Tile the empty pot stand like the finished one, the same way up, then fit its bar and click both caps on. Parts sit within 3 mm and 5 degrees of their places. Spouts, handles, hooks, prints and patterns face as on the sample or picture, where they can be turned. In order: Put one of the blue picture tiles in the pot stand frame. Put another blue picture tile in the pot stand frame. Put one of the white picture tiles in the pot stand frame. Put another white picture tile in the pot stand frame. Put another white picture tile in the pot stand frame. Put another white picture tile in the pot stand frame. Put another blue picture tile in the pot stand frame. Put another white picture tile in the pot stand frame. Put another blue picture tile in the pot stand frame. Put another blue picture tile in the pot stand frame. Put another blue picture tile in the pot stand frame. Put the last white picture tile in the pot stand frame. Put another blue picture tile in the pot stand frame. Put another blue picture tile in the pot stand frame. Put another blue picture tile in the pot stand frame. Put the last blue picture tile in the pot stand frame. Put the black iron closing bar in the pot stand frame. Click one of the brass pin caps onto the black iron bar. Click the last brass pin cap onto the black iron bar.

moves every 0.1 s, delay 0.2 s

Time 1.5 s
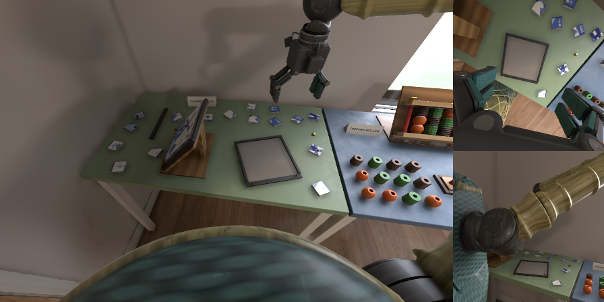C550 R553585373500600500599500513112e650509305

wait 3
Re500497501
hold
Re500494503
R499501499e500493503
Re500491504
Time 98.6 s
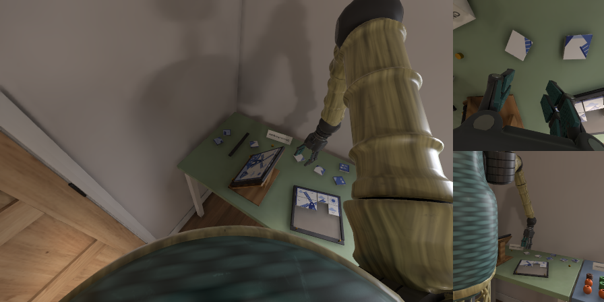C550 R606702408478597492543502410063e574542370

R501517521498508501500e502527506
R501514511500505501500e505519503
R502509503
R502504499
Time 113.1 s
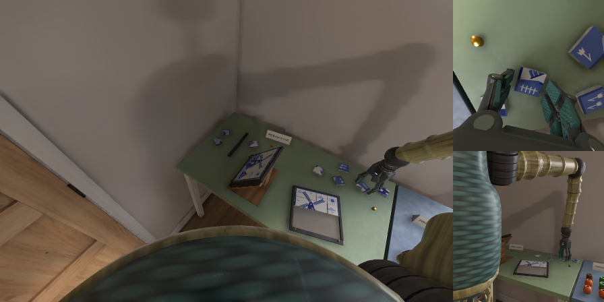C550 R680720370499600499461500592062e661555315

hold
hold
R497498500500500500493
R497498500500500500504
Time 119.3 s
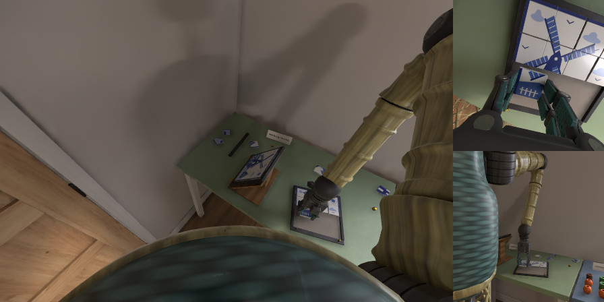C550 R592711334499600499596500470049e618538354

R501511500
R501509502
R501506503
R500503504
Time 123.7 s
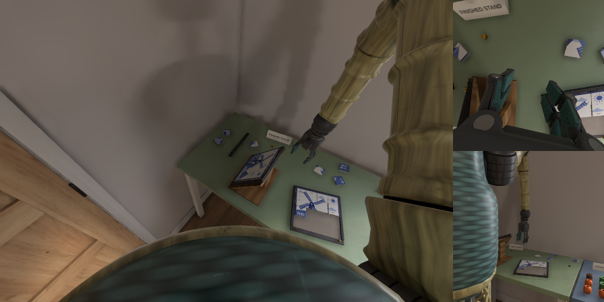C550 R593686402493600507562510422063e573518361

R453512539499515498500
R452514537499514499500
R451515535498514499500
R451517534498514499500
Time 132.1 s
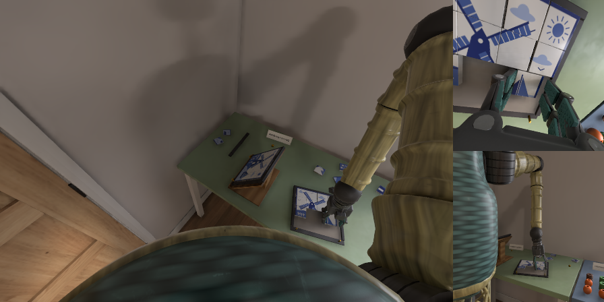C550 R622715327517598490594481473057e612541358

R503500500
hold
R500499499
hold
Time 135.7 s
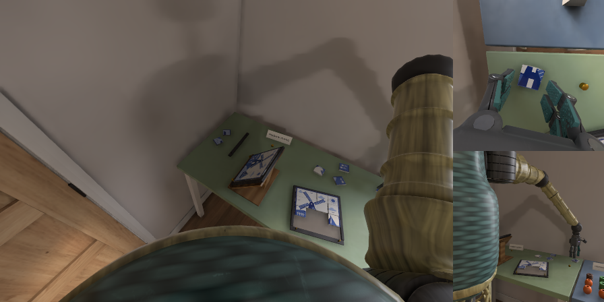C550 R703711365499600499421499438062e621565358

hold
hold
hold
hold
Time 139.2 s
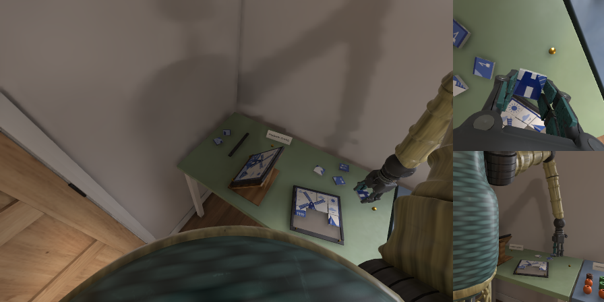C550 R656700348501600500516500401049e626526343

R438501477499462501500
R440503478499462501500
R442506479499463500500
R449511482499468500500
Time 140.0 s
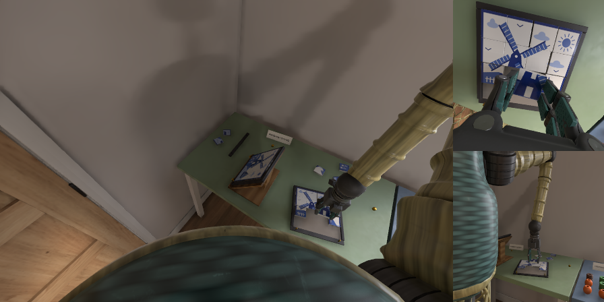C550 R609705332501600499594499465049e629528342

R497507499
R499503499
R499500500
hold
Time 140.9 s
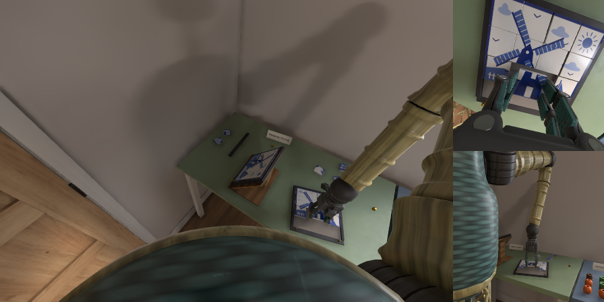C550 R605710331500600500596500471049e629535345

R500500500
hold
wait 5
R497506499
R495511498e503514503
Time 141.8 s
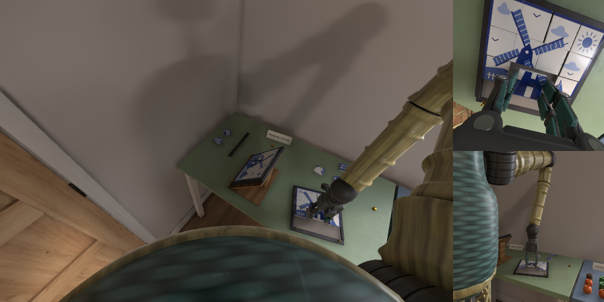C550 R606710331500600500596500471049e629536345

R497511499e503513503
R499509500e503509502
R500506502e502506501
R500504503e500504501
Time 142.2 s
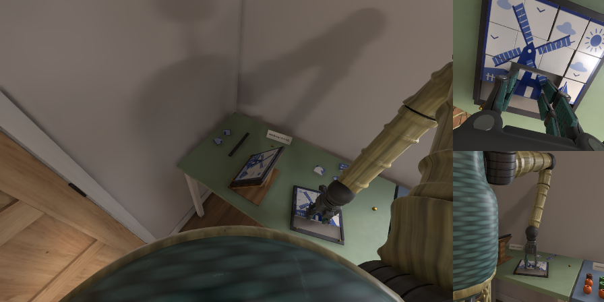C550 R605714330500600500596500471049e630541347

R500502503e500502501
R500502501499500500510e500502501
R500501500499500500507e501500500
R500500499500500500500
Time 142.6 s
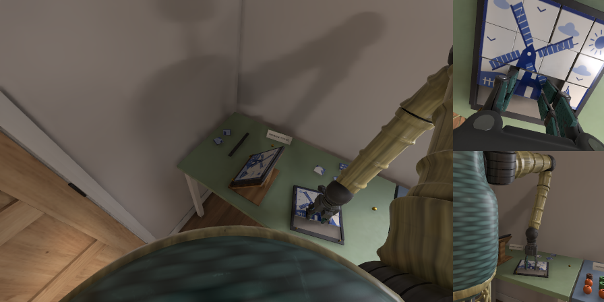C550 R605716332500600499596500471049e630542347

hold
R500499500501500501500e503499498
R501497500502500508500e525497480
R501495499504500514500e547499460
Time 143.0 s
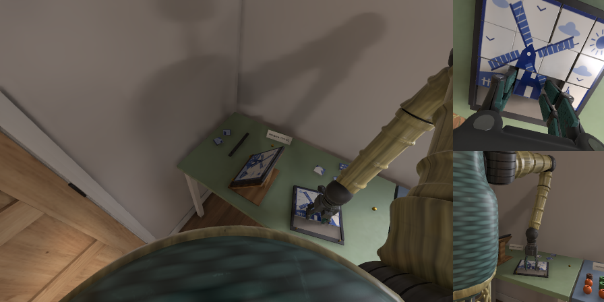C550 R605717332499600499596500471056e631542347

R498496499504500514500
R493497501503500510500
R489498504502500505500
R489499503
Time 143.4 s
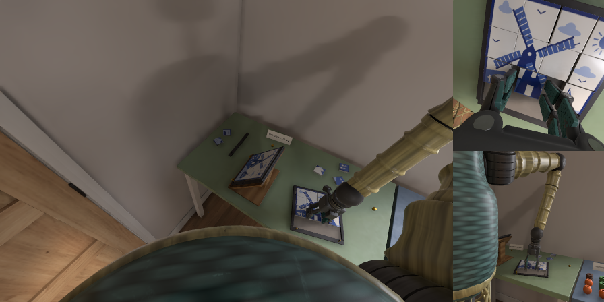C550 R603715332482598504594518471056e647543333

R492499501
R494499500
hold
hold
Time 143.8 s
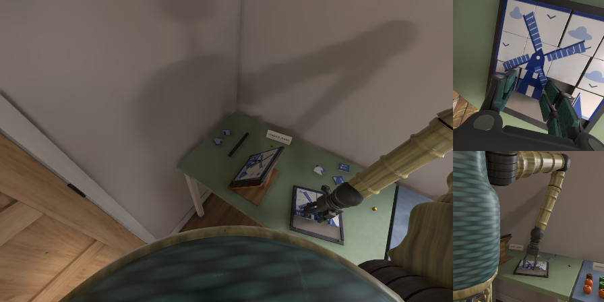C550 R600715332480598505594521472056e647543332

hold
hold
R500498499
R501497499
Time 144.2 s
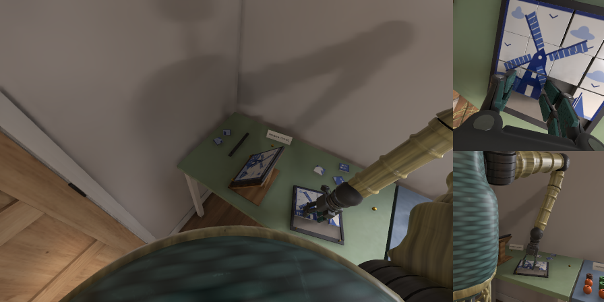C550 R600715333479598505594521472056e647544332

R501495500
R501492501499501500500
R503485504499504500500
R504478510499509499506
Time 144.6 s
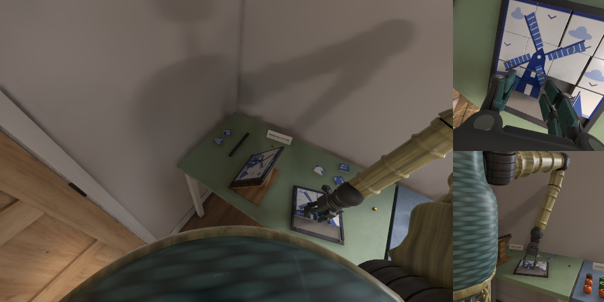C550 R601713333480598505594521472056e648541332

R507474519498516499500
R511476528496524499500
R515482537495531499500
R517489542494535500500
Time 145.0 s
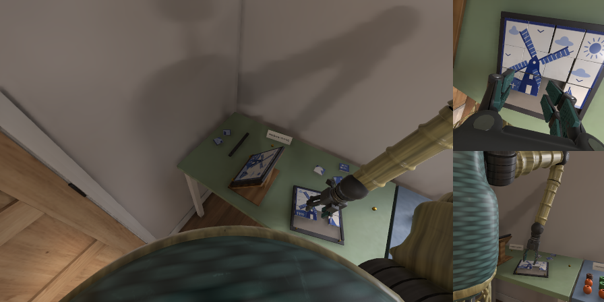C550 R604704339481598506587519455062e642530331

R518494545494537501500
R518498545494537502500
R518499545495537502500
R518499545495537503500
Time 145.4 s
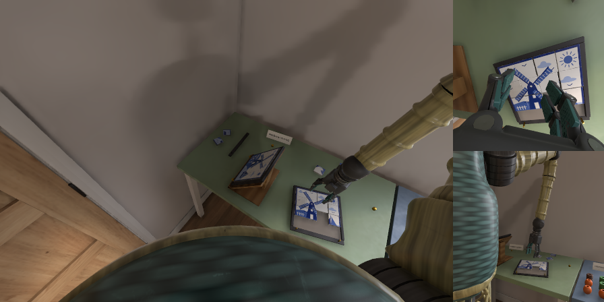C550 R612700356484599506551513415062e629524340

R519499545496537504500
R519500544496537505500
R519502543497537505500e468515524
R518505542498535505500e475520521
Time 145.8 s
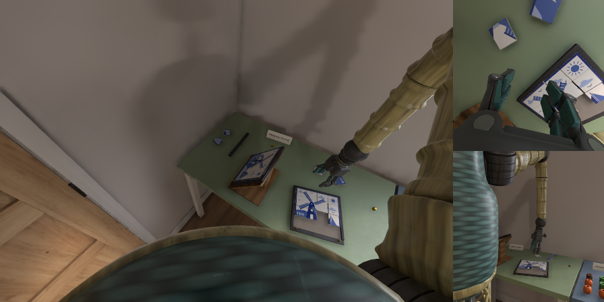C550 R620700373483598506505507400062e617526349

R516510537499531505500
R514514529500526505500
R509517520500519503500
R506517512501511501500
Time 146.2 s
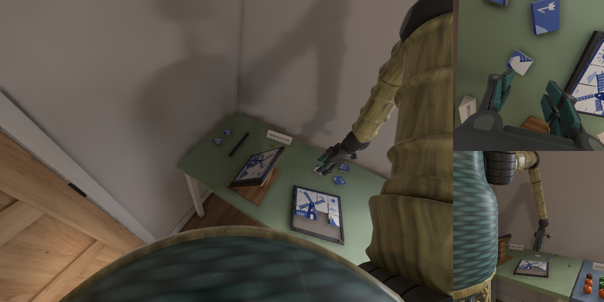C550 R628703391480597511454501411062e605534359

R502512505501505500500
R501506500
hold
R500501499
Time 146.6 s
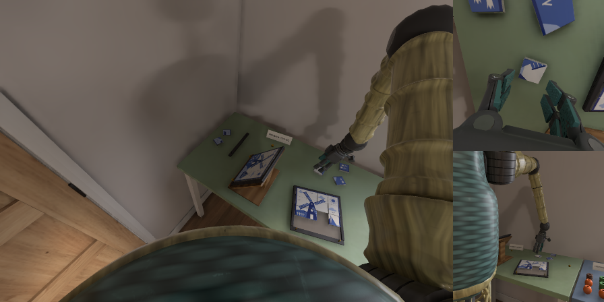C550 R631710398480597515437499422062e606543361

R500500499500500500500
hold
hold
hold
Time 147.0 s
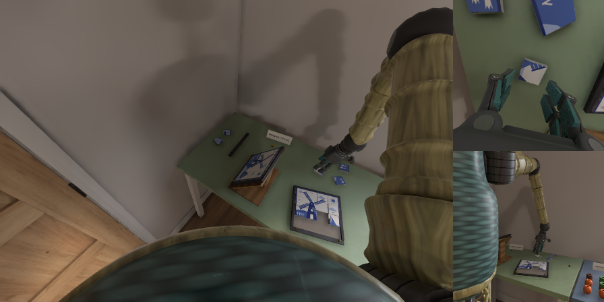C550 R632710398480597516437499422062e606543361

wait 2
R500507499500501500500
R501515499500502500500
R502517499
R501514500500501500482
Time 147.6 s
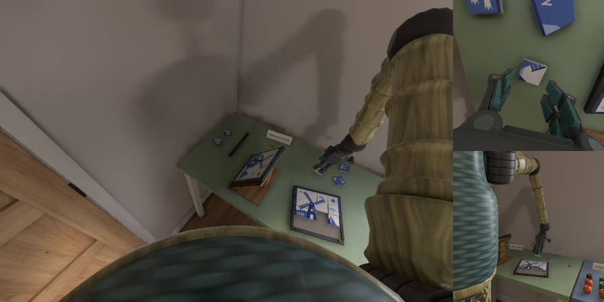C550 R632711398480597516437499423062e607544361

R499508498
R498502498
hold
hold
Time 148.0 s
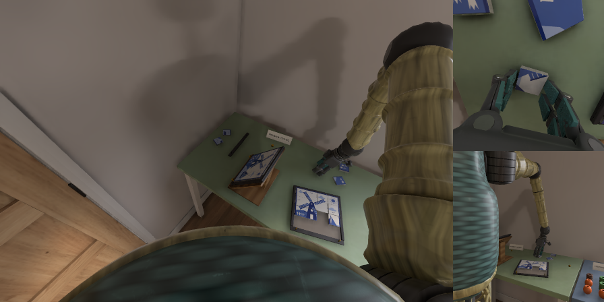C550 R632718397480597516435499424049e609549362

R500500500500500500494
hold
R499499500
hold
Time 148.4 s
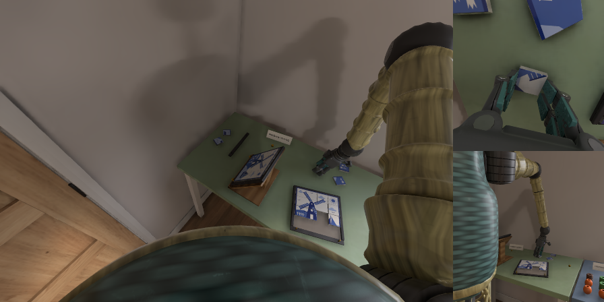C550 R632718397480597516435499424049e609550362

hold
hold
R500496499
R500491499500499500500
R499483498500497500500e494486499
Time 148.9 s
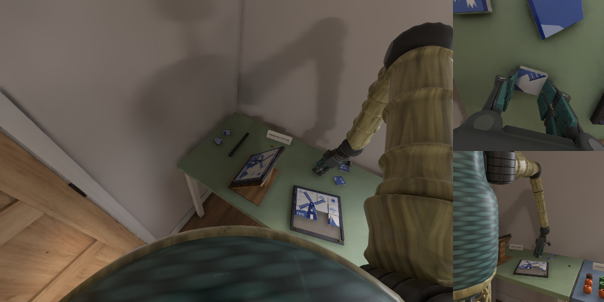C550 R632718397480597516435499424049e609550362

R498476495500494500500e492480498
R497471491500487499500e492475496
R496470486500480499500e492474495
R496476481499473499500
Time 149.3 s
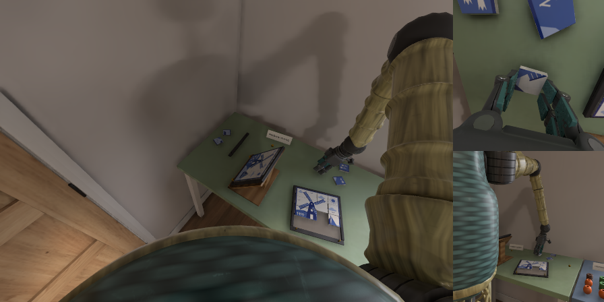C550 R632712396479597515439499421049e608544361

R495484478499468498500
R494492476499464498500
R493496475499463498500
R494499474500463498500
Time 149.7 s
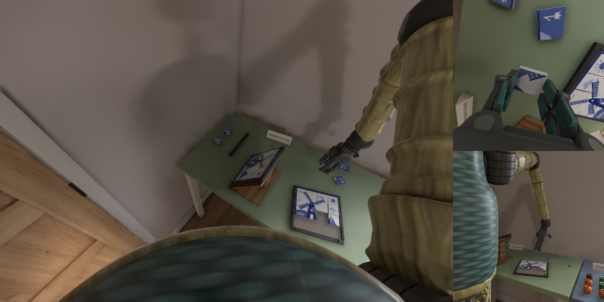C550 R630701387477597505479500402049e605533358

R493500474500462498500
R493500474500462498500
R493499474500463498500
R493499475501463498500
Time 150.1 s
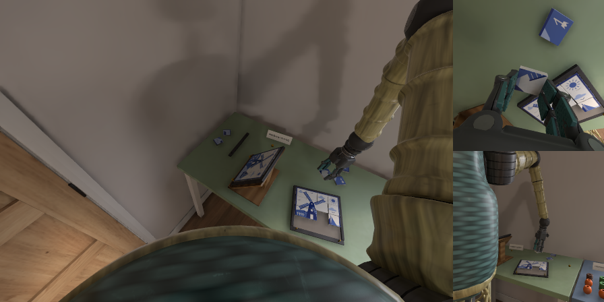C550 R627701378479598494528501404049e606531357

R492500474501463498500
R492500473500463499500
R492499474500463499500
R493499474501463499500
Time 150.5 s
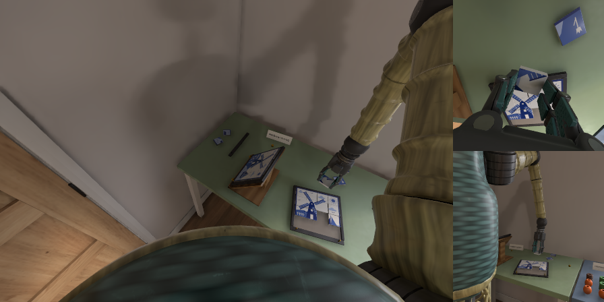C550 R624701367487598486575501434049e605528356

R493500473501463499500
R493500473501463499500
R493499473501463500500
R492499473501463500500
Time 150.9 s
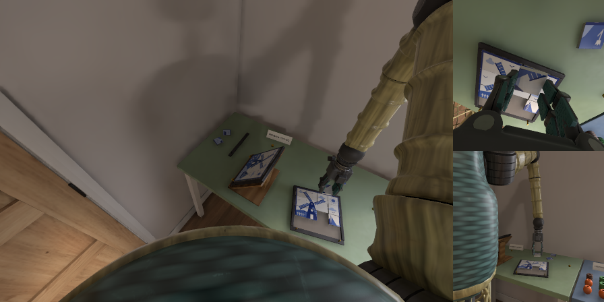C550 R621701354498599483600500492049e603525356

R493500473501464500500
R493500473501464500500
R493500473501463500500
R493502473500463500500
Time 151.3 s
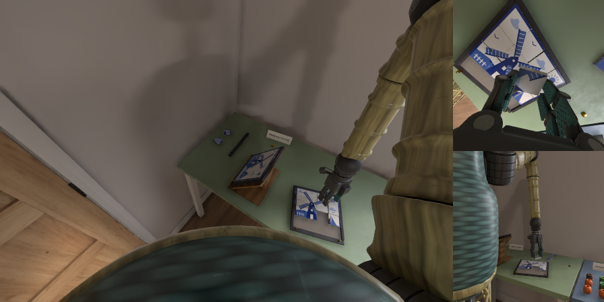C550 R617701343506599487589501546049e600524357

R494504473500465501500e484512511
R494508476500469501500e486517512
R495512480500474501500
R497514487500481500500
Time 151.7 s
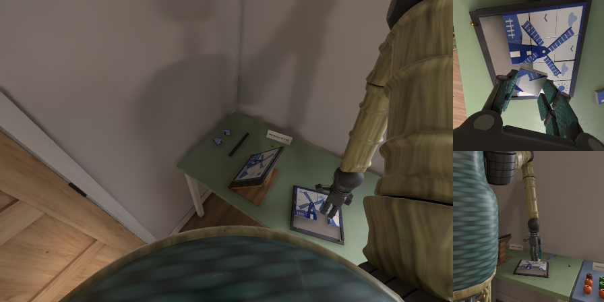C550 R615701333510599492558501582049e594527360

R498513491500489500500
R498510496500495500500
R499506498
R500503499
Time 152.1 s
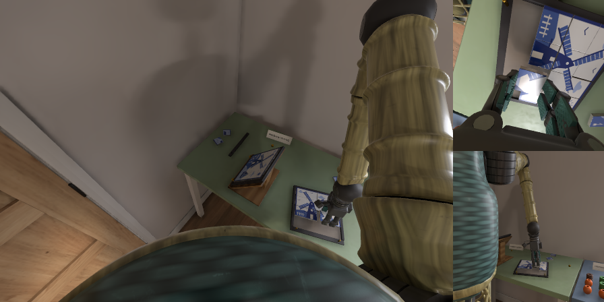C550 R613707326511599495531501595049e588537366

R500501500500500500500
hold
hold
hold
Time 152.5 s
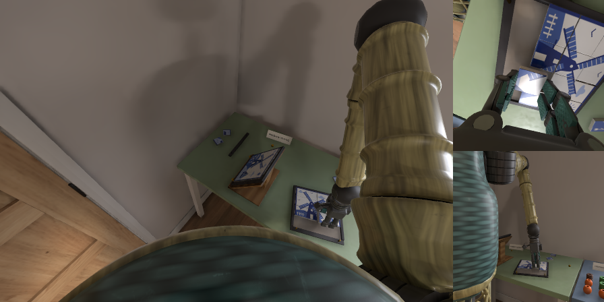C550 R613709326511599496529501596049e587539367

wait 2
R500502500
R499505500
R499507499500500501500
R500507499
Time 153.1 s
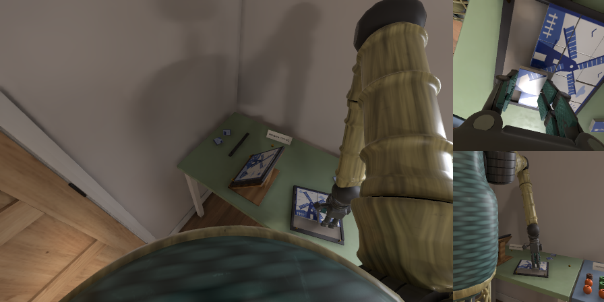C550 R613710326511599496529501596049e588540367

R503504499
R504502499500500499500
R501503500499500494500
R497506501497500490500
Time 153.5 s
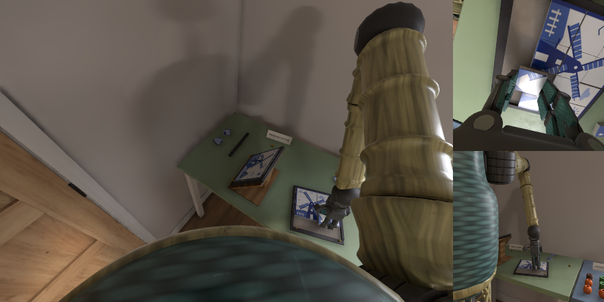C550 R614712325511599495530501596049e589543367

R495506500497500490500
R496504500498500494510
R499502499499500497507
hold
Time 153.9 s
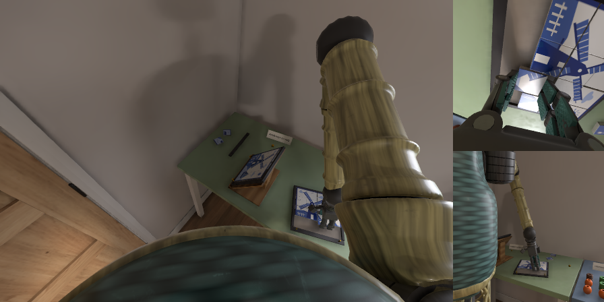C550 R614714325523597492530501595051e569551373

R499499500
R498499501502499500500
R498497499508497498500
R499496498514496497500
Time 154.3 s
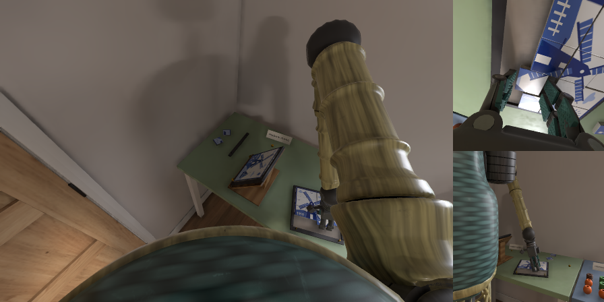C550 R613715326524597492530501595056e566552373

R499497498515497503500
R499499499513498509500
R502501504508499508500
R503501510e522494495
